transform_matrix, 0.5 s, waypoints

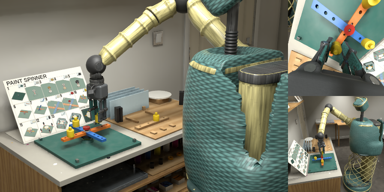R 602 216 121, -1 0 -100, 92 38 -1, 29. Base. Camera -879 1062 731, 77 -57 -29, -60 -80 -1
matrix: -0.385 0.923 -0.008 0.602 0.923 0.385 0.003 0.216 0.006 -0.006 -1.000 0.121; gripper: 0.029
base: 0.000 0.000 0.000

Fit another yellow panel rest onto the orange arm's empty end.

matrix: -0.385 0.923 0.008 0.611 0.923 0.385 -0.002 0.199 -0.005 0.007 -1.000 0.111; gripper: 0.019
